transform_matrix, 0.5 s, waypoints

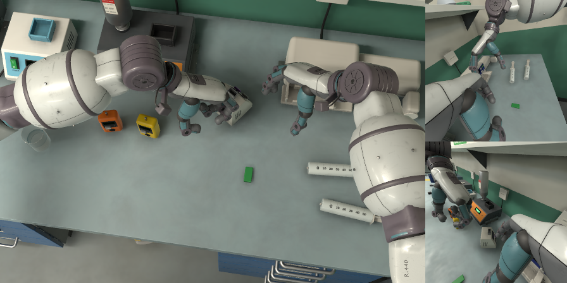R 784 -346 186, -28 29 -92, 81 58 -7, 99, tips 21 -2 153, 30 117 154, 6 117 154. L 713 -185 190, -32 -9 -94, -54 84 10, 20, tips 24 -28 134, 26 -83 134, 8 -54 91. Camera 267 -279 1312, 34 7 -94, 15 -99 -2
right matrix: -0.508 0.815 -0.279 0.784 0.766 0.576 0.285 -0.346 0.393 -0.069 -0.917 0.186; gripper: 0.099; thumb: 0.021 -0.002 0.153; index: 0.030 0.117 0.154; middle: 0.006 0.117 0.154
left matrix: -0.778 -0.539 -0.323 0.713 -0.542 0.836 -0.091 -0.185 0.319 0.104 -0.942 0.190; gripper: 0.020; thumb: 0.024 -0.028 0.134; index: 0.026 -0.083 0.134; middle: 0.008 -0.054 0.091

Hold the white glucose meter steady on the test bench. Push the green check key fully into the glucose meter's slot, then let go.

right matrix: -0.630 0.659 -0.410 0.855 0.571 0.751 0.330 -0.287 0.525 -0.026 -0.850 0.148; index: 0.030 0.118 0.154; middle: 0.006 0.118 0.154
left matrix: -0.879 -0.191 -0.437 0.681 -0.192 0.980 -0.042 -0.260 0.436 0.047 -0.899 0.092; gripper: 0.017; thumb: 0.024 -0.032 0.133; middle: 0.008 -0.054 0.093
